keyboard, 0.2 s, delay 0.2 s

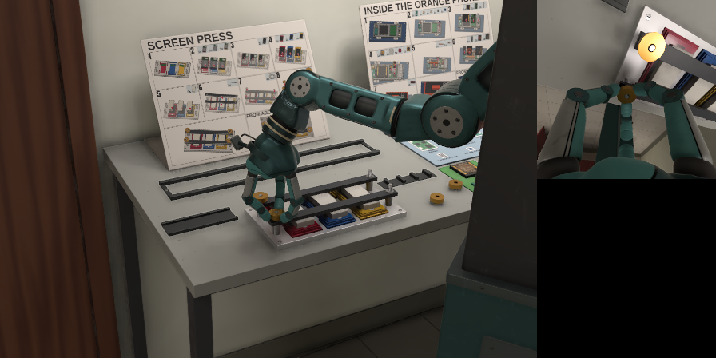R 19 677 1160, 7 100 2, 95 -7 31, 23, tips 0 -19 151, 17 10 151, -17 10 151. Base. Camera 1596, 0 46 89, 100 -1 0

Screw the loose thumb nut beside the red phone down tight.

> f1 e11 x15
